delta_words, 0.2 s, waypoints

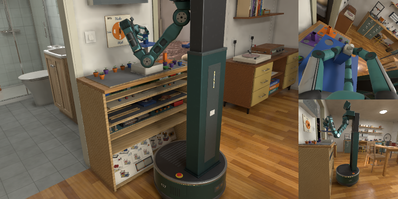R -35 206 1792, 72 39 57, 63 -1 -78, 27, tips 0 -29 154, 16 9 155, -16 9 155. Base. Camera 1307, -2 37 93, 100 4 0

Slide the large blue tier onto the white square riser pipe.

R left 1 down 41 away 1 tipaway 0 close 15t500518493i494496497m506496497 B500500500
